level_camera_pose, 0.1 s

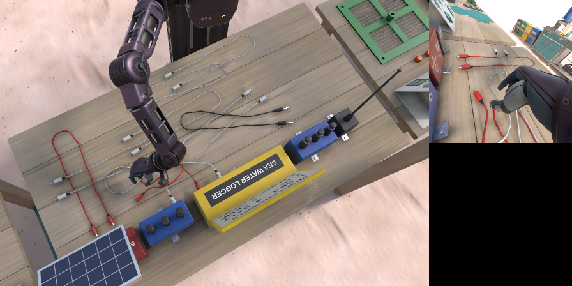R -176 1169 243, -9 93 -37, -98 -1 22, 15, tips 13 20 104, 12 59 106, 5 36 62, -9 33 56, -18 33 50. Base. Camera 1231, 5 95 31, 100 -6 0
R456792311491593463402499522015t500500500i500500500m500500500r500500500l500500500 B500500500

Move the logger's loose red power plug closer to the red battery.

R456793310492594466402500522015t499500500
